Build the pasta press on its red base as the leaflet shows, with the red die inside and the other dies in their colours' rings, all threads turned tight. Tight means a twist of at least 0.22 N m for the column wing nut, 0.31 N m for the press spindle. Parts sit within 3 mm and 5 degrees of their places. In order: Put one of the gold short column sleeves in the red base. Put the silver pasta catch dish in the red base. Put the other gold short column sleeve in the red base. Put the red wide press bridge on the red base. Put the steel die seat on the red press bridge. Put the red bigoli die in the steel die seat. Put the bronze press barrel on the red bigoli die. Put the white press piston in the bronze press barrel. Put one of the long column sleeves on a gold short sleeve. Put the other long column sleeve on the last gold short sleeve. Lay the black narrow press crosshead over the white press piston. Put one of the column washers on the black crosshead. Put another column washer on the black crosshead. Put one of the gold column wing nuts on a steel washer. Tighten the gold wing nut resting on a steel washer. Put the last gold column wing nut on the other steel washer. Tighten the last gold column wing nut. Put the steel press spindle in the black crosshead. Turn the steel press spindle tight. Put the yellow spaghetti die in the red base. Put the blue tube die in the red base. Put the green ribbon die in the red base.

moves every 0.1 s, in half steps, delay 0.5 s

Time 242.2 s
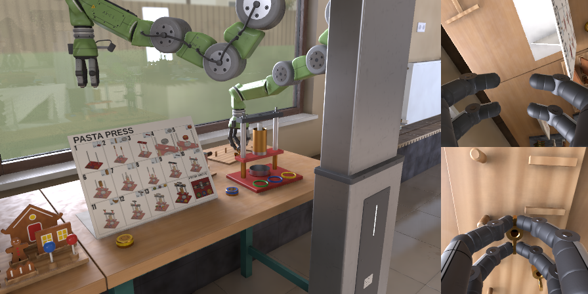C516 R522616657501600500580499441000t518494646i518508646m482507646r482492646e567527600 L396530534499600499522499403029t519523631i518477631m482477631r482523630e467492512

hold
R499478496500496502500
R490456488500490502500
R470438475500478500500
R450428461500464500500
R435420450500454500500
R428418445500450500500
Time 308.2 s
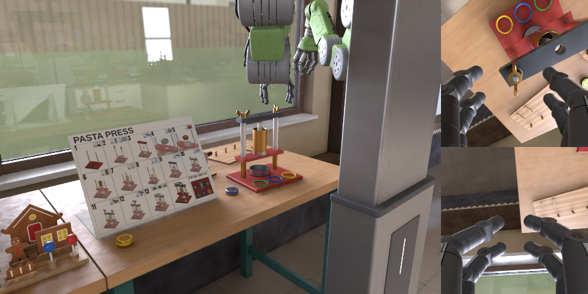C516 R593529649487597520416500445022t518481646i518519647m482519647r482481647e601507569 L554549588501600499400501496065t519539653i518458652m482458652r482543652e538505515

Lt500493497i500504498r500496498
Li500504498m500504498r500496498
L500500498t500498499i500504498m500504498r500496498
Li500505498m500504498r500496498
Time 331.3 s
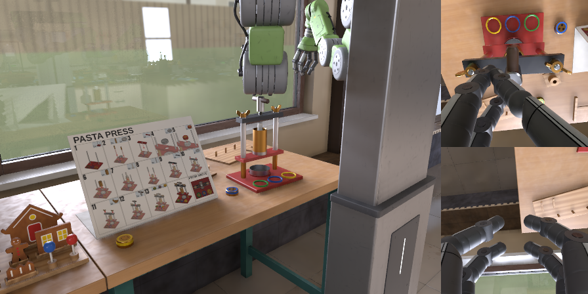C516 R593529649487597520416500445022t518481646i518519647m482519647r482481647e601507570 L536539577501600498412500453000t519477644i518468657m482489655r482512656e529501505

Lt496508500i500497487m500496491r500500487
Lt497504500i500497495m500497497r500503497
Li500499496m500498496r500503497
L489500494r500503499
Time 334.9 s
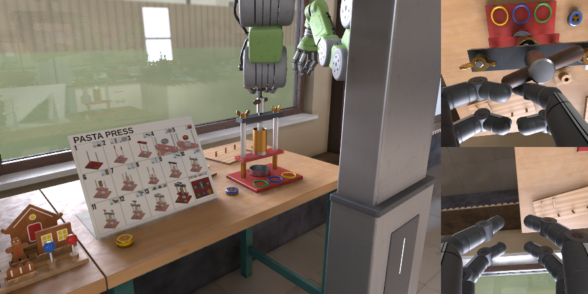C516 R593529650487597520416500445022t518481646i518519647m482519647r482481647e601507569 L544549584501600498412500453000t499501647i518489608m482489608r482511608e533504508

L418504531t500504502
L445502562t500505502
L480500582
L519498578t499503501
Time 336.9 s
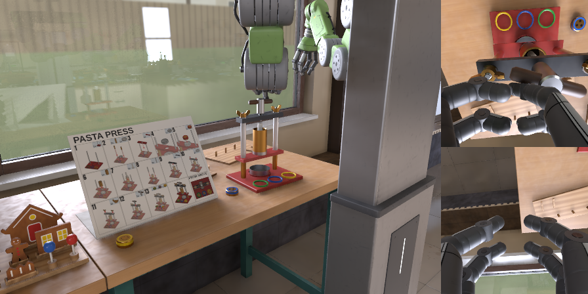C516 R593529650487597520416500445022t518481646i518519647m482519647r482481647e601507569 L545550583501600498412500453000t500498646i518489608m482489608r482511608e533504507

L419504533t500505503e472502536
Re500494498 L440502565e479496563
Re501490496 L480500582e494488580
L519498580t499502500
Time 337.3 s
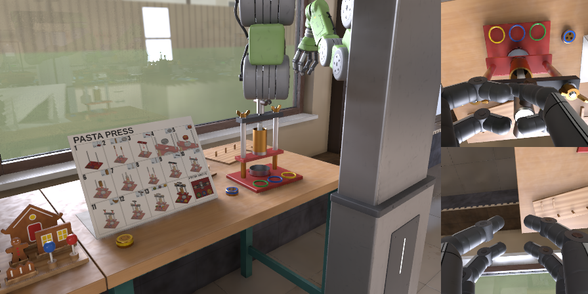C516 R593529649487597520416500445022t518481646i518519647m482519647r482481647e601507570 L541549568501600499412501453000t500497645i518489608m482489608r482511608e529507494

L557498558t499500499
L582496530t499498499
L589496489t500496498
L581498453t500494498
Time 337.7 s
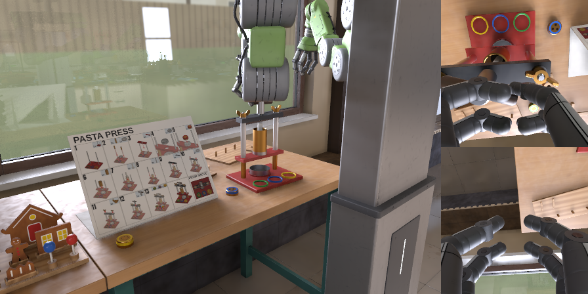C516 R592529649487597520416500445022t518481646i518519647m482519647r482481647e601506569 L526550576501600498412500453000t501502648i518489608m482489608r482511608e525506505

L550498423t501494498
L514500407t501496499
L470502412t501498499
L439504431
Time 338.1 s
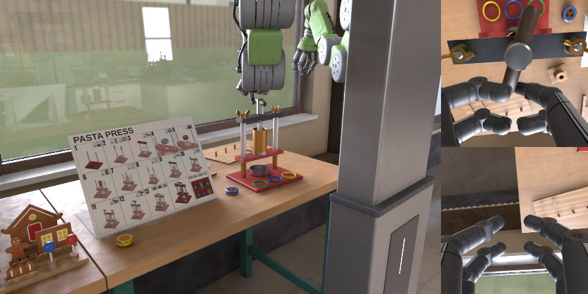C516 R593529650487597520416500445022t518481646i518519647m482519647r482481647e601506569 L537550587501600497412499453001t499506649i518489608m482489608r482511608e531503512

L418504470t501503501
L413504509t500505502
L431502549t500506503
L457502574t499505502
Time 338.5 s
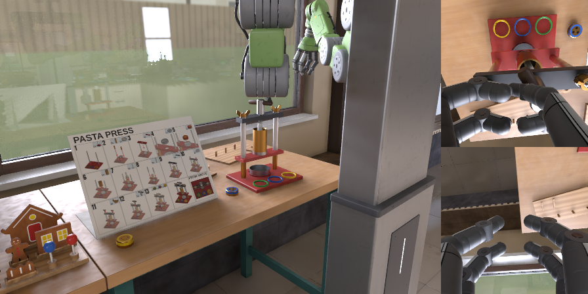C516 R593529649487597520416500445022t518481646i518519647m482519647r482481647e601506569 L545550573501600499412500453000t500497645i518489608m482489608r482511608e532507497

L498500581t499505502
L536498573
L571496547
L587496513t499498499
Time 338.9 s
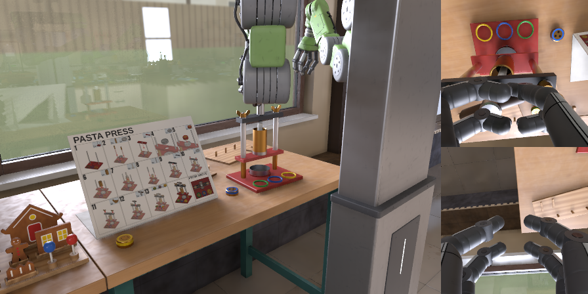C516 R593529649487597520416500445022t518481646i518519647m482519647r482481647e601506569 L529551570501600498412500453000t501497645i518489608m482489608r482511608e525507498

L582498469
L567498438t501495498
L536498421t501496499
L508500420t501497499
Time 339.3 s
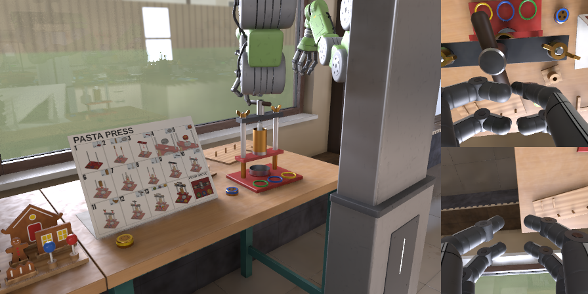C516 R592529650487597520416500445022t518481646i518519647m482519647r482481647e601506569 L531551586501600497412499453000t500504648i518489608m482489608r482511608e528502512

L486502437
L479498458t501501501
L483482479
L489464496t500503502
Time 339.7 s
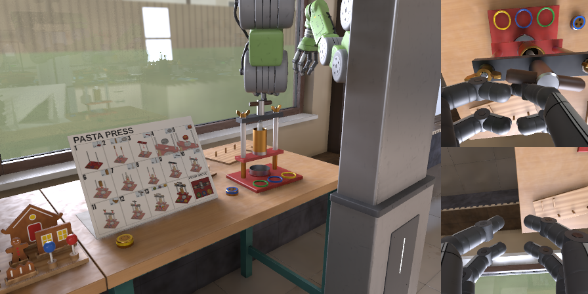C516 R593529650487597520416500445022t518481646i518519647m482519647r482481647e601506569 L546551581501600498412500453000t500500647i518489608m482489608r482511608e533504504

L483460515t500503501
L473470528
L468482531
L471488527
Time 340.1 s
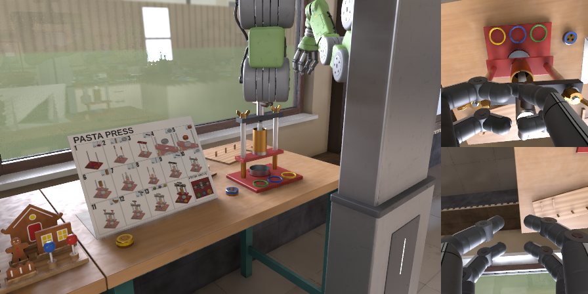C516 R593529649487597520416500445022t518481646i518519647m482519647r482481647e601506569 L544550569501600499412500453000t500497645i518489608m482489608r482511608e532505496

L483492515
hold
L499498496
hold
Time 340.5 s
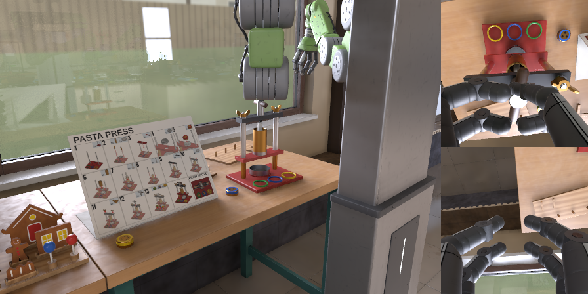C516 R593529649487597520416500445022t518481646i518519647m482519647r482481647e601506569 L540544574501600498412500453000t501500647i518489608m482489608r482511608e530500501

Li500500501m500500501
Lt502510504i500497511m500497511r500503511
Lt506533507i500480531m500480531r500520531
Lt511555505i500454538m500454538r500546538
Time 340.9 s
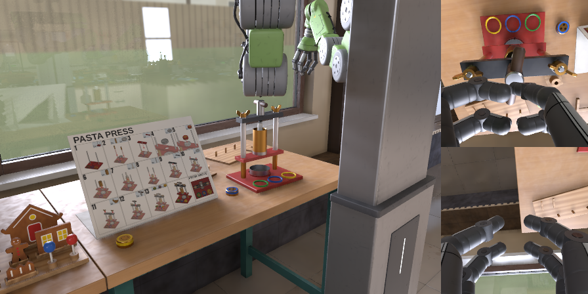C516 R592529649487597520416500445022t518481646i518519647m482519647r482481647e601506569 L537543577501600498412500453000t501500647i518489608m482489608r482511608e529499503

Lt514556499i500444527m500444527r500556527
L501498496t510542493i500459510m500458510r500541510
Lt506524493i500477499m500476499r500524499
Lt504511495i500491498
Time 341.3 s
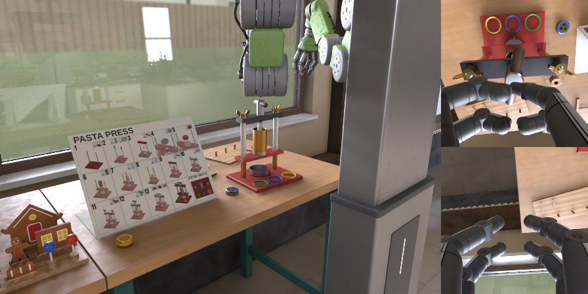C516 R593529649487597520416500445022t518481646i518519647m482519647r482481647e601506569 L537543577501600498412500453002t502505649i518487614m482488614r482513614e529499503

hold
Lt502496500i500501499m500501499r500499499
Lt501489502i500509502m500509502r500490502
Lt500475506i500520505m500520505r500480505
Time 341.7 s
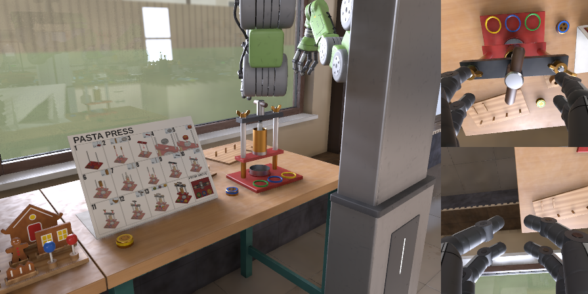C516 R593529649487597520416500445022t518481646i518519647m482519647r482481647e601506569 L537543577501600498412500453118t515567650i518433648m482433648r482567648e529499503

Lt500476505i500520505m500520505r500480505
Lt500481502i500520503m500520503r500480503
Lt500489500i500516501m500516501r500484501
Lt500492499i500512500m500512500r500488500
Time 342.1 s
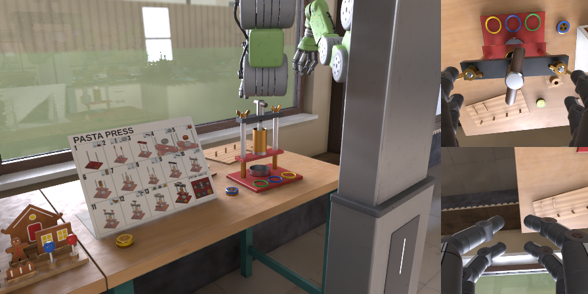C516 R593529649487597520416500445022t518481646i518519647m482519647r482481647e601506569 L537543577501600498412500453126t519571647i518428647m482428647r482572647e529499503

Lt500491498i500510499m500510499r500490499
Lt500491497i500508498m500508498r500492498
Lt500489496i500507498m500507498r500493498
Li500506498m500507498r500493498
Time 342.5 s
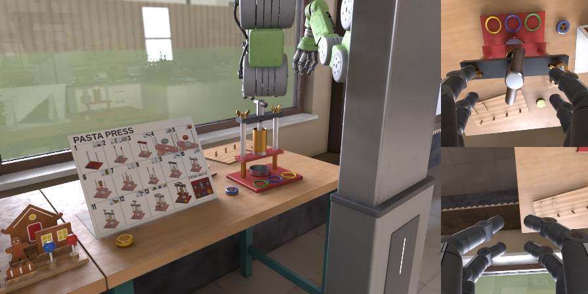C516 R593529649487597520416500445022t518481646i518519647m482519647r482481647e601506569 L537543577501600498412500453079t519545652i518450652m482450652r482550652e529499503

Li500506498m500506498r500493498
Li500506497m500506497r500494497
L499498496500502500500t500496500i500509498m500509498r500492498
L499498496500508500500t500495499i500510497m500510497r500491497
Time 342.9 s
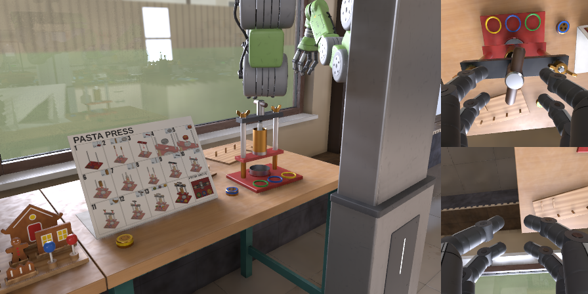C516 R593529649487597520416500445022t518481646i518519647m482519647r482481647e601506569 L537543577501600498412500453055t519534649i518463650m482463650r482537650e529499503

L501502496500514500500t500485495i500523492m500523492r500477492
L501514496502518500500t500498500i500502500m500502500r500498500
L501530496504518501500t500490497i500512496m500512496r500488496
L501540496504512501500t500506503i500491504m500490504r500509504
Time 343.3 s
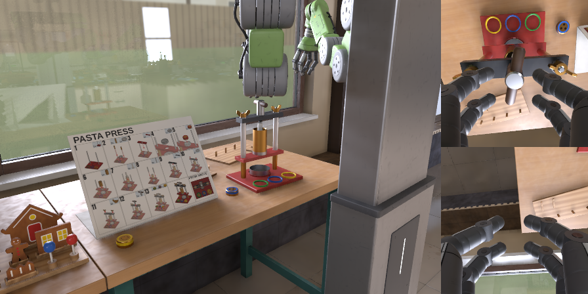C516 R593529649487597520416500445022t518481646i518519647m482519647r482481647e601506569 L537543577501600498412500453042t519528647i518470647m482470647r482529647e529499503

L501536496i500493502m500493502r500507502
L499522496t500507502r500509503
hold
hold
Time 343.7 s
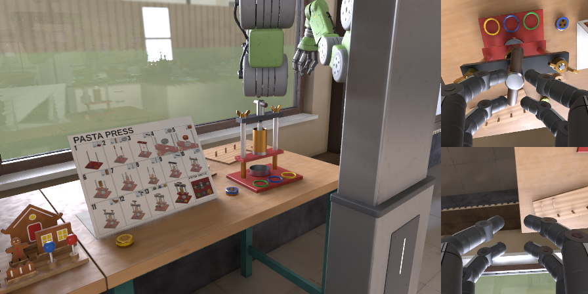C516 R593529649487597520416500445022t518481646i518519647m482519647r482481647e601506569 L537545577501600499408500462019t519519645i518484644m482484644r482516644e529502503

hold
Lt500497500i500502500m500502500r500498500
Lt500495500i500504500m500504500r500495500
Lt500495500
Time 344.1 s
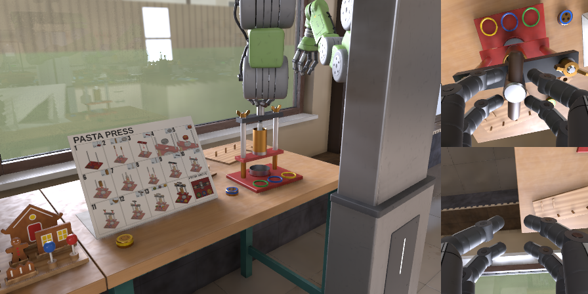C516 R593529649487597520416500445022t518481646i518519647m482519647r482481647e601506569 L537551577500600500406500465030t519523647i518477646m482478646r482522646e529506502

Lt500495500i500504500m500504500r500495500
Lt500495500i500504500m500504500r500495500
Lt500495500i500504500m500504500r500495500
L501500496t500495500i500504500m500504500r500495500
Lt500500499i500504500m500504500r500495500
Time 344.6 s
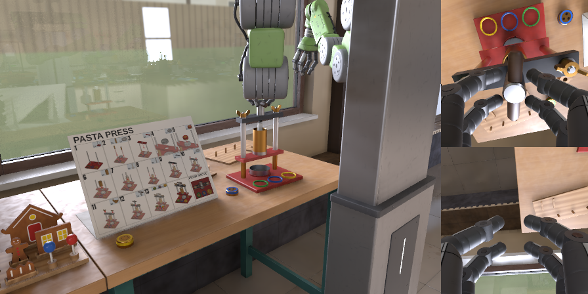C516 R593529649487597520416500445022t518481646i518519647m482519647r482481647e601506569 L537551577500600500406500465024t519519647i518480646m482480646r482520646e529506502

Lt500501500i500504500m500499500r500500499
Lt500492497i500508497m500509497r500491496
Lt500479491i500525487m500526487r500473486
Lt500469483i500538475m500540475r500459474
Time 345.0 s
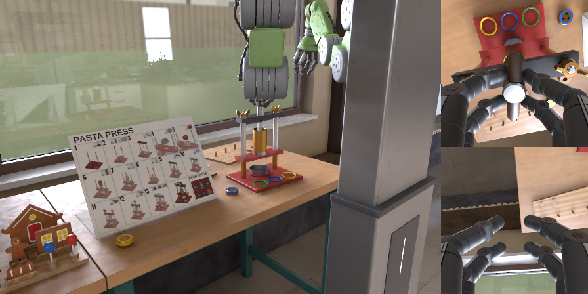C516 R593529649487597520416500445022t518481646i518519647m482519647r482481647e601506569 L537551577500600500406500465015t519515647i518484646m482484647r482515647e529506502

Lt500467480i500541471m500542471r500457470
Li500541472
Lt500469481r500459471
hold
hold
